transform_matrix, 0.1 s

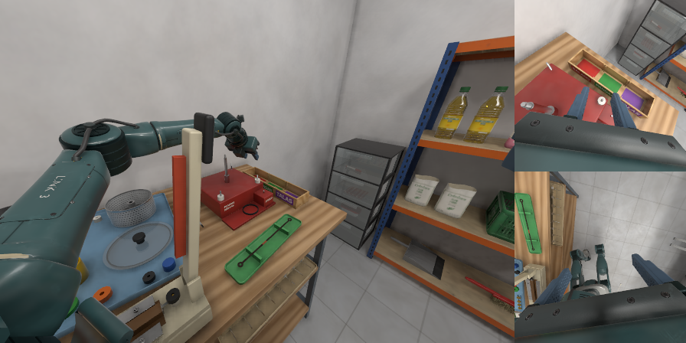R 369 -194 1225, 0 0 -100, 0 -100 0, 110. L 700 341 1047, 71 1 -71, 2 -100 1, 40. Base. Head 25 25. Camera 113 38 1287, 82 38 -42, 42 -91 0
right matrix: 1.000 0.001 -0.001 0.369 0.001 -1.000 0.001 -0.194 -0.001 -0.001 -1.000 1.225; gripper: 0.110
left matrix: 0.707 0.023 0.707 0.700 0.021 -1.000 0.011 0.341 0.707 0.007 -0.707 1.047; gripper: 0.040
base: 0.000 0.000 0.000
head: 0.435 0.438

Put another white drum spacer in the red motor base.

right matrix: 1.000 0.001 0.000 0.369 0.001 -1.000 0.000 -0.193 0.000 0.000 -1.000 1.226
left matrix: 0.708 0.257 0.658 0.656 0.203 -0.966 0.159 0.383 0.677 0.021 -0.736 1.070
head: 0.433 0.438
